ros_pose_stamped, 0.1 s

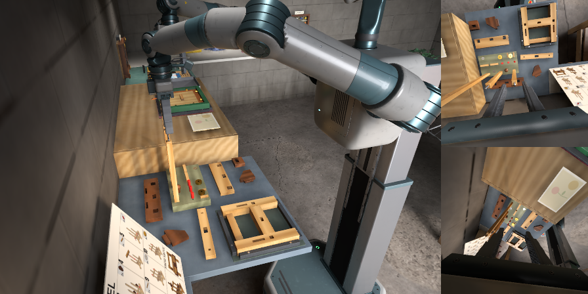R 589 -395 440, 3 41 -91, -93 -33 -18, 60. L 661 -104 341, 0 0 -100, -2 100 0, 44. Base. Camera 704 771 759, -21 -84 -50, -97 26 -3
right_pose: {position: {x: 0.5894, y: -0.3952, z: 0.4396}, orientation: {x: -0.808, y: 0.549, z: 0.106, w: 0.183}}
right_gripper: {position: 0.0596}
left_pose: {position: {x: 0.6615, y: -0.1038, z: 0.3410}, orientation: {x: 0.009, y: -1.000, z: -0.002, w: 0.001}}
left_gripper: {position: 0.0436}
base: {forward: 0.0000, left: 0.0000, turn_left: 0.000}

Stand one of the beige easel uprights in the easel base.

right_pose: {position: {x: 0.5896, y: -0.3952, z: 0.4395}, orientation: {x: -0.808, y: 0.549, z: 0.107, w: 0.183}}
left_pose: {position: {x: 0.6620, y: -0.1035, z: 0.3369}, orientation: {x: 0.009, y: -1.000, z: -0.003, w: 0.001}}
